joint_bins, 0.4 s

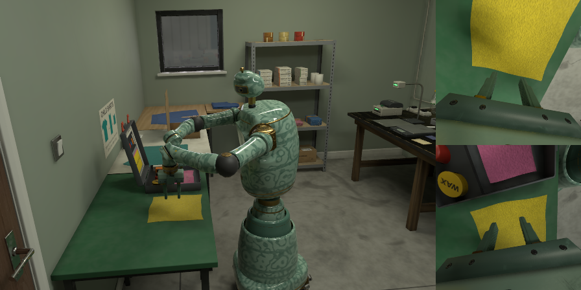R joints 98 -10 -89 61 -128 110 -53, 509 105 109, -1 -1 -100, -100 3 1, 47. L joints 96 55 -86 99 123 -110 -12, 521 299 112, 0 -1 -100, -100 3 0, 47. Torso joints 258. Base. Camera 436 1666 803, -9 -94 -32, -99 10 -3

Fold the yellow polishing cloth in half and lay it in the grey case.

128 126 128 125 128 128 127 108 128 129 128 128 128 128 126 108 128 128 128 128
